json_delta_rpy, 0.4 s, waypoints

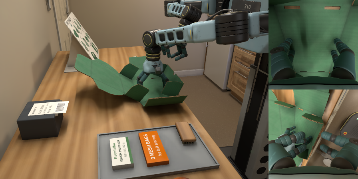R 420 -48 987, 45 9 -89, -84 -30 -45, 33, tips 19 -25 109, 19 25 109, -19 25 109, -19 -25 109. L 523 52 895, 0 0 -100, 100 0 0, 107, tips 19 61 131, 19 -62 131, -19 -62 131, -19 61 131. Base. Camera 738 911 1322, -14 -89 -44, -99 16 -2

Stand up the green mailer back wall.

{"right": {"position": {"x": 31.6, "y": -7.8, "z": 19.5}, "rotation": {"roll": -3.3, "pitch": -4.4, "yaw": 17.8}, "thumb": {"thumb_x": 0.0, "thumb_y": 0.4, "thumb_z": -0.7}, "index": {"index_x": 0.0, "index_y": 0.5, "index_z": 0.0}, "middle": {"middle_x": 0.0, "middle_y": 0.2, "middle_z": -0.1}, "ring": {"ring_x": 0.0, "ring_y": -0.9, "ring_z": -0.3}}, "left": {"position": {"x": -0.3, "y": 0.6, "z": -9.3}, "rotation": {"roll": 0.1, "pitch": 0.0, "yaw": 0.4}, "grip": 0.94, "thumb": {"thumb_x": -0.1, "thumb_y": -0.2, "thumb_z": 0.2}, "index": {"index_x": 0.0, "index_y": 2.5, "index_z": 1.0}, "middle": {"middle_x": 0.0, "middle_y": 1.5, "middle_z": 0.8}, "ring": {"ring_x": 0.0, "ring_y": -0.4, "ring_z": 0.2}}, "base": {"forward": 0.2, "left": -0.2, "turn_left": 0.0}}
